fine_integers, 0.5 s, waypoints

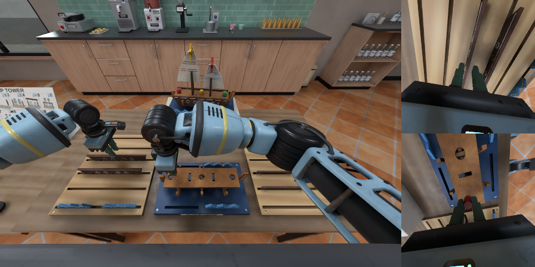R 408 92 121, 1 0 -100, -100 0 -1, 19. L 521 369 69, 1 0 -100, -100 0 -1, 19. Base. Head 0 47. Camera 178 0 546, 68 0 -73, 0 -100 0
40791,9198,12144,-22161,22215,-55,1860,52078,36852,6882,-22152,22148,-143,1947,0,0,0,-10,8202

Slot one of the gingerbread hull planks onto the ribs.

40192,10798,10744,-22127,22203,-16,14,51878,37052,5882,-22175,22196,-17,1947,-7,15,2,-16,8201
